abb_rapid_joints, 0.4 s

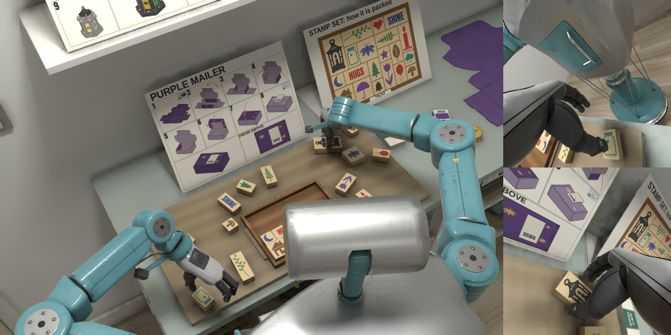R joints 105 38 -106 72 62 -59 68, 693 -299 65, 0 0 -100, 93 -36 0, 55, tips 15 12 124, 21 81 125, 4 82 125. L joints 104 58 -96 119 126 -74 -75, 355 180 101, 0 0 -100, 64 77 0, 66, tips 16 -6 125, 21 -87 125, 4 -87 126. Torso joints 230. Base. Camera -226 267 1182, 61 -22 -76, -39 -92 -5
T_ROB_R: MoveAbsJ [104.8,37.5,-106.0,72.0,62.3,-59.2,67.9], vmax, fine, tool0;
T_ROB_R: g_MoveTo 55.0;
T_ROB_R: Set_thumb [15.0,11.6,124.4];
T_ROB_R: Set_index [20.8,81.4,125.5];
T_ROB_R: Set_middle [4.4,81.6,125.2];
T_ROB_L: MoveAbsJ [104.1,57.8,-95.9,119.0,125.5,-74.4,-75.1], vmax, fine, tool0;
T_ROB_L: g_MoveTo 66.3;
T_ROB_L: Set_thumb [15.5,-6.0,124.7];
T_ROB_L: Set_index [20.9,-87.3,125.3];
T_ROB_L: Set_middle [4.0,-87.3,125.5];
Set_torso [229.7];
Set_base [0.0,0.0,0.0];

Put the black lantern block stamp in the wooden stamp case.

T_ROB_R: MoveAbsJ [102.7,37.2,-106.1,71.3,60.6,-57.6,69.0], vmax, fine, tool0;
T_ROB_R: Set_index [20.7,81.4,125.5];
T_ROB_R: Set_middle [4.4,81.5,125.1];
T_ROB_L: g_MoveTo 65.8;
T_ROB_L: Set_thumb [15.6,-6.7,124.7];
T_ROB_L: Set_index [20.9,-87.1,125.2];
T_ROB_L: Set_middle [4.0,-87.1,125.5];
